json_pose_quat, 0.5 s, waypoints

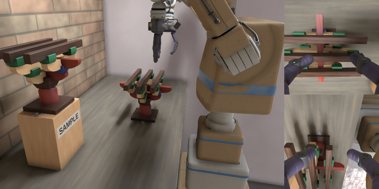R 284 -175 276, 0 26 -97, -100 0 0, 48, tips 0 -33 146, 0 32 147. L 292 55 296, 0 0 -100, -3 100 0, 56, tips 0 36 146, 0 -36 146. Base. Camera 160 937 487, 20 -91 -37, -98 -22 1
{"right": {"position": [0.284, -0.175, 0.276], "rotation": [0.090, -0.700, 0.702, 0.093], "gripper": 0.048, "thumb": [0.000, -0.033, 0.146], "index": [0.000, 0.032, 0.147]}, "left": {"position": [0.292, 0.055, 0.296], "rotation": [0.001, 0.016, -1.000, 0.002], "gripper": 0.056, "thumb": [0.000, 0.036, 0.146], "index": [0.000, -0.036, 0.146]}, "base": [0.000, 0.000, 0.000]}

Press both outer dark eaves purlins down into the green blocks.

{"done": true}
